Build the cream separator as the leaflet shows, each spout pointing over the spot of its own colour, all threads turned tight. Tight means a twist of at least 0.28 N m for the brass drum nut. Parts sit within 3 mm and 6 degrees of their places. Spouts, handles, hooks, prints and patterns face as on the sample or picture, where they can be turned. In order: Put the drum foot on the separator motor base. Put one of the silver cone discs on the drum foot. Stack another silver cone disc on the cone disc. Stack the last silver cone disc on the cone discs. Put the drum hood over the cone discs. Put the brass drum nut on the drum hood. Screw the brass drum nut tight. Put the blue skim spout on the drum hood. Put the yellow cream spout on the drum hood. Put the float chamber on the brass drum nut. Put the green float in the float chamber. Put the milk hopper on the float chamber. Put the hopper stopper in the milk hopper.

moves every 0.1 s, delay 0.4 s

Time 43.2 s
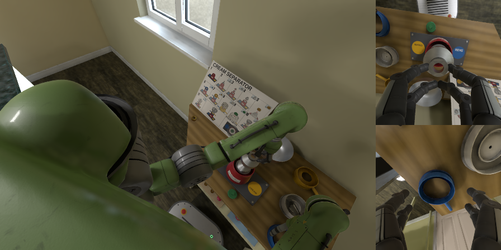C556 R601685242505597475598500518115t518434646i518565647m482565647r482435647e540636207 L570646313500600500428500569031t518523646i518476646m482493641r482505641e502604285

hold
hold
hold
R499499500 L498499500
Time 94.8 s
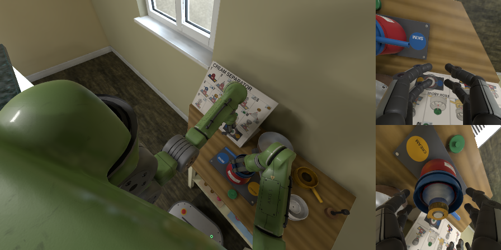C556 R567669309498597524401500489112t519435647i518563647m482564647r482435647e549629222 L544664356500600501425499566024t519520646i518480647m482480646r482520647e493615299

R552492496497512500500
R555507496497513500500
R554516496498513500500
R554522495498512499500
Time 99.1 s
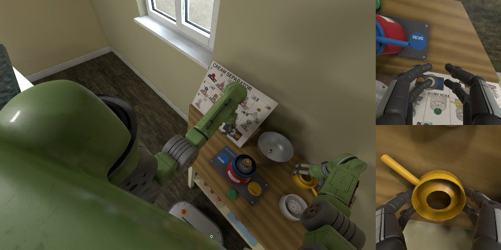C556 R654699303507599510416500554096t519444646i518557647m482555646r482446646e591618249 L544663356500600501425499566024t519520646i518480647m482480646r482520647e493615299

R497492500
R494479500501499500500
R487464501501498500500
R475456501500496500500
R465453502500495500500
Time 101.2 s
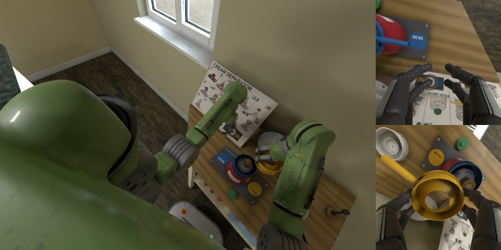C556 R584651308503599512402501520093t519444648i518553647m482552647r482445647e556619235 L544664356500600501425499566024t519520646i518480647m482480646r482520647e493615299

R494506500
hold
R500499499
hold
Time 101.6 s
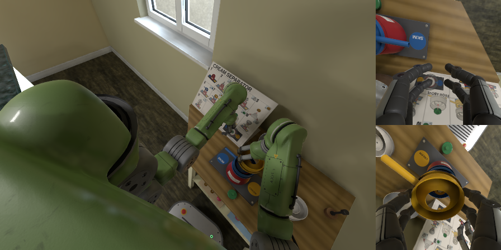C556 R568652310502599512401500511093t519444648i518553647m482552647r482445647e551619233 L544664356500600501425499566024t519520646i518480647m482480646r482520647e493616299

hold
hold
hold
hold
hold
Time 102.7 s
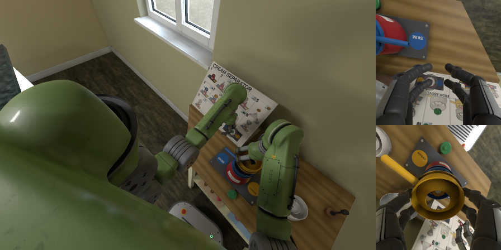C556 R567653310501599512401500511093t519444648i518553647m482552647r482445647e550620232 L544664356500600501425499566024t519520646i518480647m482480646r482520647e493616299

R499513499
R499516499t499515500i501475499m501474498r501531498
R499517499
R499517498
R500513499
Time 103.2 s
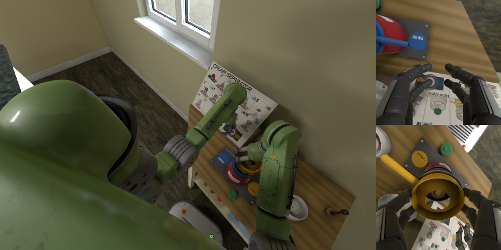C556 R567655310501599511401500510093t519444648i518553647m482552647r482445647e550620232 L544664356500600501425499566024t519520646i518480647m482480646r482520647e493616299

R500509499
R500506499
R499505499
hold
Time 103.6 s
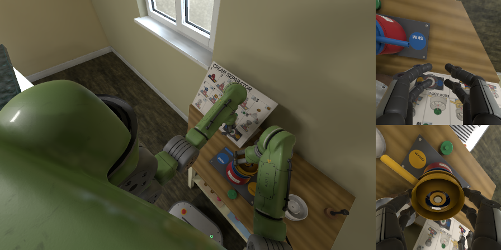C556 R567663309501599511401500510093t519444647i518553647m482552647r482445647e550624231 L544664356500600501425499566024t519520646i518480647m482480646r482520647e493616299

hold
hold
R500500499t500507501i500487501m500486501r500516501
Rt500499500i500500501m500500501r500500501
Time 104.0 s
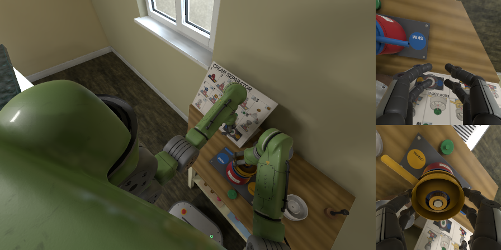C556 R567665309501599511401500510093t519444647i518553647m482552647r482446646e550626230 L544664356500600501425499566024t519520646i518480647m482480646r482520647e493616299

Ri500501500m500501500r500499500
Rt500499500i500501500m500501500r500499500
R500499499t500498500i500501500m500501500r500498500
R500498499t500497500i500502500m500502500r500498500
R500497498t500492500i500509500m500510500r500491500
R499496498t500494500r500493500
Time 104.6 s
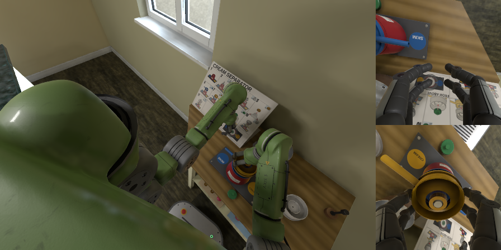C556 R567666310501599511401500510097t519443647i518556647m482555647r482443647e550626230 L544664356500600501425499566024t519520646i518480647m482480646r482520647e493616299

R499493499t500496499i500506499
R500489499t500500499m500502499
R504483497500501500500
R510479492500503500500
R523483482499506500500
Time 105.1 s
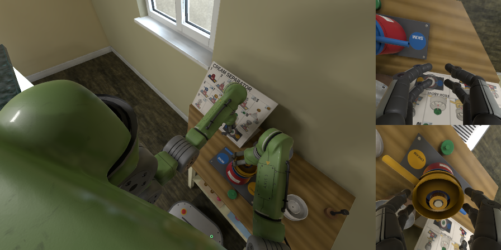C556 R567665309501599511401500510111t519436647i518563647m482562647r482437647e550626230 L544664356500600501425499566024t519520646i518480647m482480646r482520647e493616299

R537489473498510500500
R545495467497512500500
R548499466497513500500
R548503465496513500500
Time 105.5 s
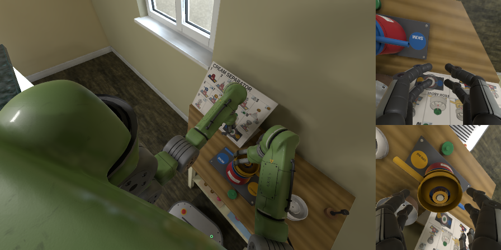C556 R569659308501599512401500512112t519436646i518564647m482564646r482436647e551623230 L544665356500600501425499566024t519520646i518480647m482480646r482520647e493616299

R548504466496513501500
R548506466497513501500
R547509467497513500500
R539518471497511500500
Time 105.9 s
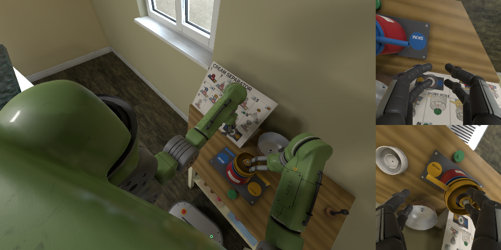C556 R586656296502600509404500527112t519436646i518564647m482564646r482436647e553621226 L544664356500600501425499566024t519520646i518480647m482480646r482520647e493616299

R532528477498509500500e508510498
R528539479498507500500e506513498
R527545480498507500500
R525545481499507500500
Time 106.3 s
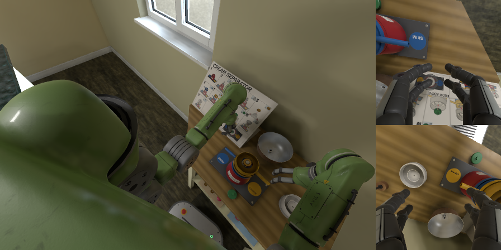C556 R605659283501600504410499544112t519436646i518564647m482564646r482436647e557620224 L544664356500600501425499566024t519520646i518480647m482480646r482520647e493616299

R523542483499507500500
R516535488499505499500
R509526493500503499500
R503514497
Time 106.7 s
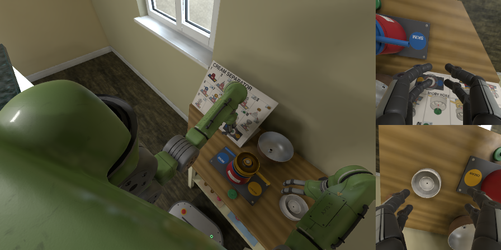C556 R618672274500600501416500554112t519436646i518564647m482564646r482436647e560624224 L544663356500600501425499566024t519520646i518480647m482480646r482520647e493615299

hold
hold
hold
hold
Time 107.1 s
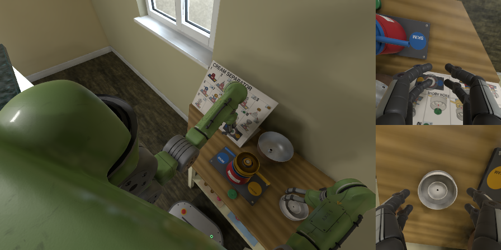C556 R625686269499600500420500560112t519436646i518564647m482564646r482436647e562629223 L544663356500600501425499566024t519520646i518480647m482480646r482520647e493615299

R499508500
R499516500
R499520500
R500519500
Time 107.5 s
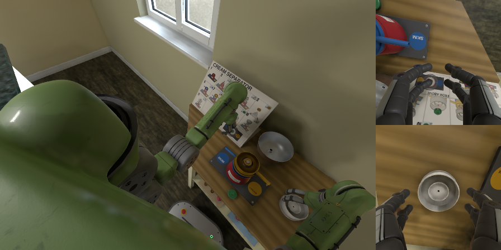C556 R625688268500600500420500560112t519436646i518564647m482564646r482436647e563629223 L544663356500600501425499566024t519520646i518480647m482480646r482520647e493615299

R499515500
R499509499t500504500i500497500m500496500r500502500
R499504500t500510500i500491500m500491500r500508500
R499502499t500512500i500488500m500487500r500511500
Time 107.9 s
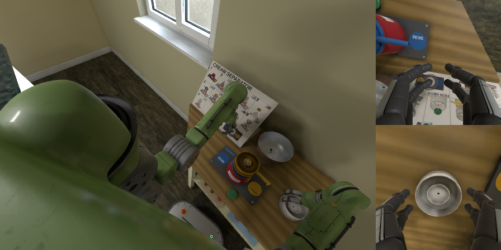C556 R625693269500600500420500560112t519436646i518564647m482564646r482436647e562631223 L544663356500600501425499566024t519520646i518480647m482480646r482520647e493615299

Rt500509500i500488500m500488500r500511500
R500500499t500504500i500499500m500499500r500504500
Rt500501501i500491501m500490501r500507501
Rt500509502i500480501m500479501r500518501
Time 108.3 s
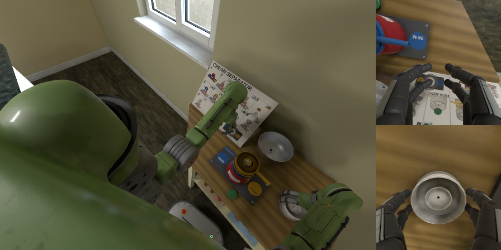C556 R625698269500600500420500560105t519440646i518561647m482561646r482438647e562632223 L544663356500600501425499566024t519520646i518480647m482480646r482520647e493615299

Rt500515501i500470499m500470499r500527499
Rt500516501i500474499m500473499
R499498500m500475499
R498488502
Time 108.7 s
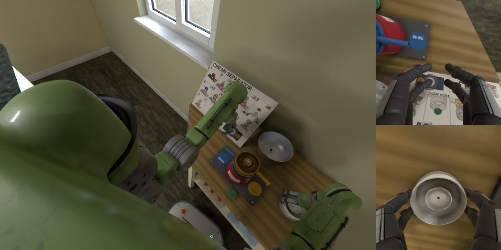C556 R625698269500600500420500560095t519444646i518555647m482554646r482445647e563632223 L544663356500600501425499566024t519520646i518480647m482480646r482520647e493615299

R496475506
R490464516
R485459525
R481457530
R480456531
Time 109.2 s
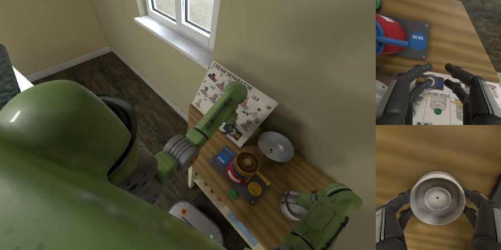C556 R625697269500600500420500560092t519444647i518553647m482552647r482445647e562632223 L544663356500600501425499566024t519520646i518480647m482480646r482520647e493615299

R478456530
R477455528
R475455526
R474457524
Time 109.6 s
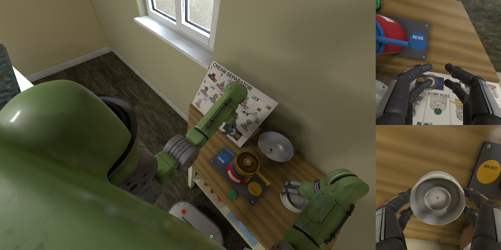C556 R620681278501600500420500560092t519444647i518553647m482552647r482445647e562628226 L544663356500600501425499566024t519520646i518480647m482480646r482520647e493615300

R471463524e497474513 Le501501501
R467471525
R460481525
R454490524
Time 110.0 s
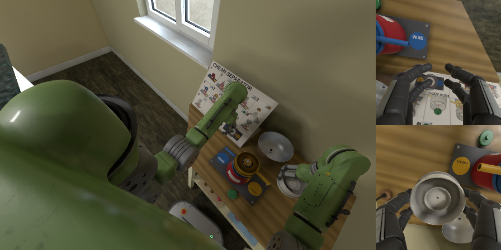C556 R612666288501600500420500560092t519444647i518553647m482552647r482445647e563621232 L544663356500600501425499566024t519520646i518480647m482480646r482520647e493615299

R449493522
R448494519
R450495513
R454497509
